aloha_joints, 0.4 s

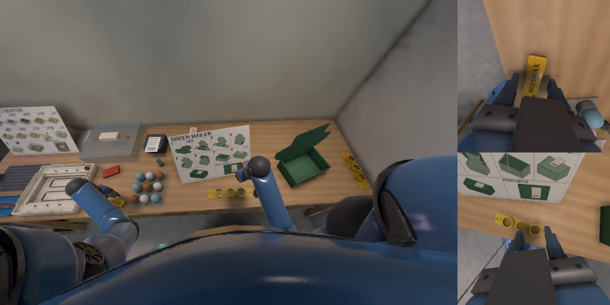R joints -18 -12 139 0 -108 0, 371 -120 203, 30 10 -95, 31 -95 0, 44. L joints 48 20 70 0 -90 21, 399 572 34, 0 0 -100, 93 -36 0, 60. Torso joints 752. Base. Camera 98 -10 868, 52 -8 -85, -15 -99 0
[0.841, 0.351, 1.226, 0.001, -1.571, 0.360, 0.64, -0.317, -0.217, 2.417, 0.002, -1.881, 0.003, 0.47, 0.752, 0.000, 0.000, 0.000]

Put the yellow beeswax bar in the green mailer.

[0.840, 0.356, 1.156, 0.001, -1.504, 0.360, 0.64, -0.316, -0.217, 2.418, 0.002, -1.881, 0.003, 0.47, 0.752, 0.000, 0.000, 0.000]
